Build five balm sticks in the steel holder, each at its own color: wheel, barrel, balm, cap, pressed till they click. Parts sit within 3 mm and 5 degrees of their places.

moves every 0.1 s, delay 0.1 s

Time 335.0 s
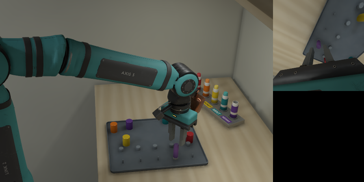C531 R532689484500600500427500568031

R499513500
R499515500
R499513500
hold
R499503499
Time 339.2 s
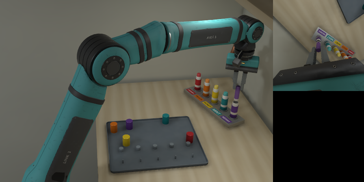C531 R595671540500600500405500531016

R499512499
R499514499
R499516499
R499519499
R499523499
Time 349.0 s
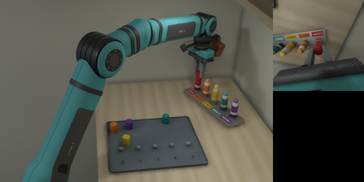C531 R569685594500600500447500585025

R499500499
R499500499
hold
hold
R499501499500500500510
R499501499500500500508
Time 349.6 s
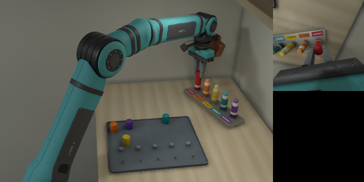C531 R569685594500600500447500585026

hold
hold
R499494499
R499489499
R499483499
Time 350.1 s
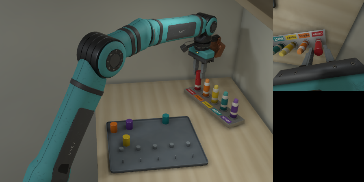C531 R569685594500600500447500585033

R499478499
R499480499
hold
R499493499
hold
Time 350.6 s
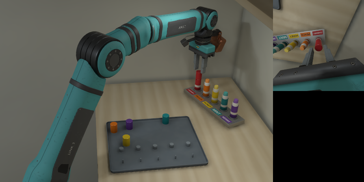C531 R569679593500600500447500585033

hold
hold
R499498500500500500473
hold
hold
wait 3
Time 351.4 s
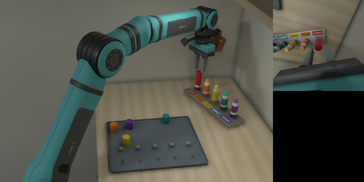C531 R569679594500600500447500585033

hold
hold
R499499499
R499501499
R499504499
R499508499
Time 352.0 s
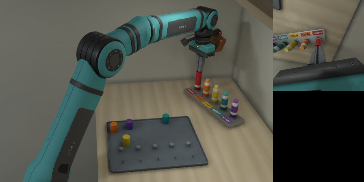C531 R569679594500600500447500585003

R499510499
R499512499
R499515499
R499515500500500500500
R499514500
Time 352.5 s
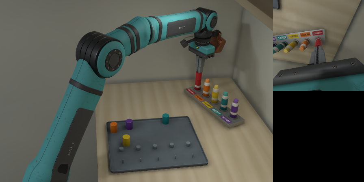C531 R569680593500600500447500585003

R500507500
R500501499
R499499499
R499499499
hold
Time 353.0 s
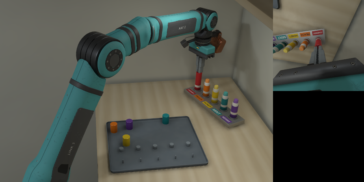C531 R569681594500600500447500585003

hold
R499500499500500500539
hold
hold
hold
R498496498
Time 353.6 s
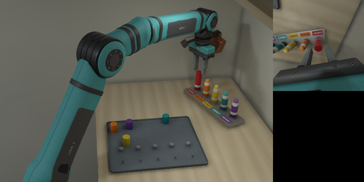C531 R569681594500600500447500585042

R496490497
R491484493500499500500
R481484485
R469488475500498500500
R458496466500497500500
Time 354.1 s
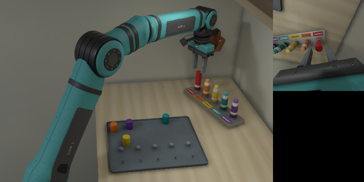C531 R568679593500600500447500585042

R450503460
R446508457500497500500
R443511455500497500500
R443512454500497500500
R443512454500497500500
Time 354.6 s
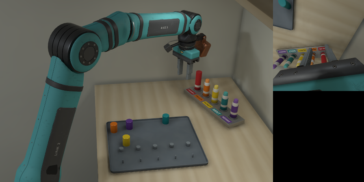C531 R548679578500600500444500583042

R443511454500497500500
R443511454500497500500
R442511453500497500500
R443512454500497500500
R443512454500497500500
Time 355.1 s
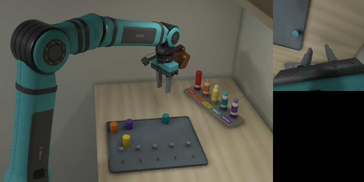C531 R525685560500600500440500580042

R443512454500497500500
R443511454500497500500
R443511454500497500500
R443511454500497501500
R444512454500497501500
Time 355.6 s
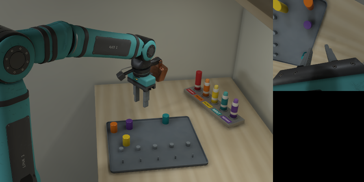C531 R502690542501600500437500577042

R447511457500497501500
R452510462500497500500
R463507470
R473505478
R484502487499499500500
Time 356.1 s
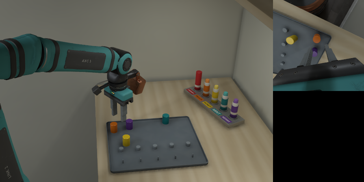C531 R482694527500600500434500575042

hold
hold
hold
hold
R500505499
R500511499
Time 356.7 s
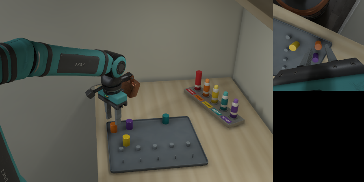C531 R478695524500600500433500574042

R500517499
R500518499
R499515499
R499511499
R499506500
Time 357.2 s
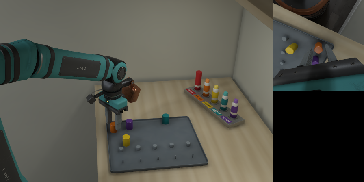C531 R478701523500600499433500574042

hold
hold
hold
hold
R499499499501500500460
R499499499501500500460
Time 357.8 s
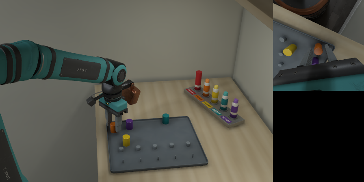C531 R478703523500600500433500574042

R499499499500500500461
R499499500500500500500
R499494500
R499485500
R503475501
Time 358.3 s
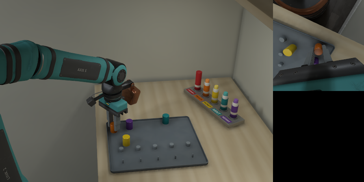C531 R478703523500600500433500574026

R509468505
R518467511
R527470517
R536475522
R544480526
